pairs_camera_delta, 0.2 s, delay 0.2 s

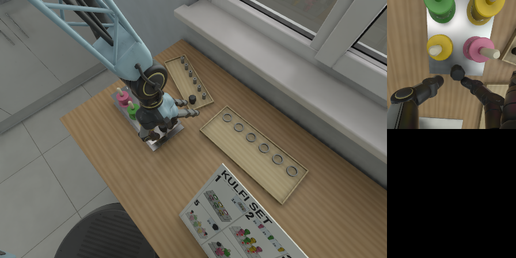R -104 5 657, 2 44 90, 75 -60 28, 35, tips 0 -28 175, 30 123 159, 0 30 179, -30 125 157. Base. Camera 689, -2 -44 -90

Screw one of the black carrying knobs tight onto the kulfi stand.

position x=+7 y=-26 z=+13 rotation rx=-0.2 ry=+0.0 rz=+0.1 grip=-3 thumb thumb_x=+0 thumb_y=+0 thumb_z=+0 index index_x=+0 index_y=+3 index_z=-3 middle middle_x=+0 middle_y=-4 middle_z=-1 | base forward=+0 left=+0 turn_left=-0.1
